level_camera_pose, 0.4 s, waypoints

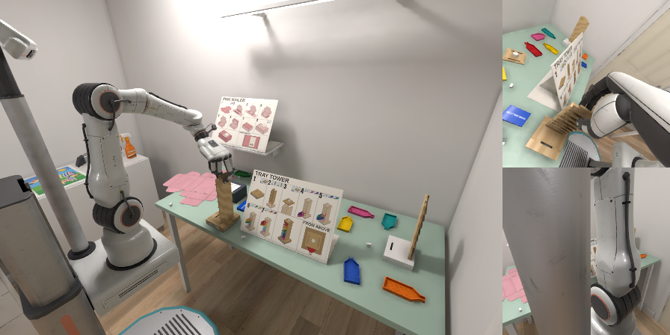R -156 495 971, 1 100 -4, 78 -3 -62, 25, tips 22 43 176, 35 89 178, 12 90 177, -14 58 86, -31 57 79. Base. Camera 1561, -2 42 91, 100 5 0
R461624493501600496578497438025t500500500i500500500m500500500r500500500l500500500 B500500500

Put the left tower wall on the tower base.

R461616493501600496578497438027i500501500m498501500r500499506l501499506
